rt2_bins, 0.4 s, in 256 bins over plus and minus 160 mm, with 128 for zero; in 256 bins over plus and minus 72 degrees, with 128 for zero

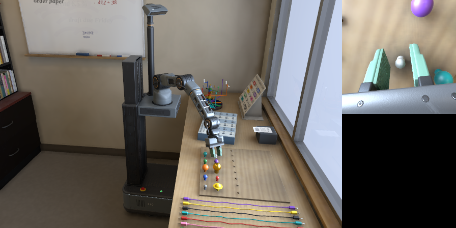R 480 -527 32, 21 -35 -91, -86 -51 0, 32. Base. Camera 423 -1931 896, -14 90 -40, 99 15 1

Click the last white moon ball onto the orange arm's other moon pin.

0 128 128 128 128 128 128 255 128 128 128
